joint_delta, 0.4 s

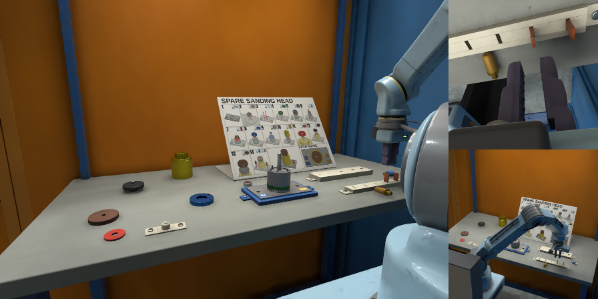R joints 73 40 39 104 -48 56 -32, 411 -363 77, 0 0 -100, 1 -100 0, 15. Torso joints 521. Camera -29 265 229, 93 -31 -18, -32 -95 -1

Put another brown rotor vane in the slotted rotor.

R495517486500492478511500
